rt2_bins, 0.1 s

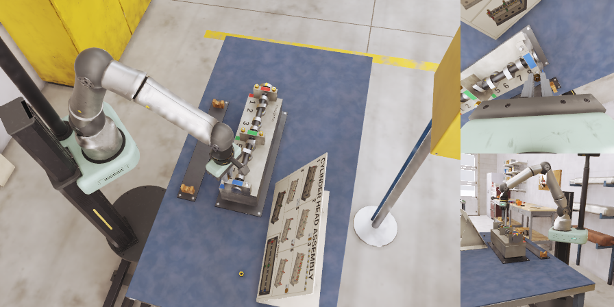R 316 -425 197, 0 -2 -100, -96 -28 0, 12. Base. Camera 64 -971 1347, 23 46 -86, 83 -55 -7

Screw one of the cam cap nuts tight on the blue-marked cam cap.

0 128 128 125 128 128 128 254 128 128 128
